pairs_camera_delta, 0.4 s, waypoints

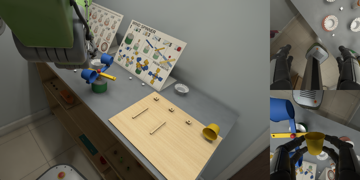R -249 -169 780, -12 76 63, -91 -34 24, 48, tips 18 -32 146, 18 32 147, -18 28 146, -18 -28 146. L -464 -276 773, -12 77 63, 99 4 14, 126, tips 18 74 147, 18 -74 147, -18 -74 147, -18 74 147. Base. Camera 568, 12 -76 -63

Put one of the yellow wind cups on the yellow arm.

R: position x=-5 y=+15 z=+5 rotation rx=-0.2 ry=+0.4 rz=+0.6 grip=-2 thumb thumb_x=+0 thumb_y=+1 thumb_z=-1 index index_x=+0 index_y=-1 index_z=+0 middle middle_x=+0 middle_y=-2 middle_z=+0 ring ring_x=+0 ring_y=+2 ring_z=+0 | L: position x=+0 y=+0 z=-1 rotation rx=+0.3 ry=+0.2 rz=+0.2 | base forward=+0 left=+0 turn_left=+0.0
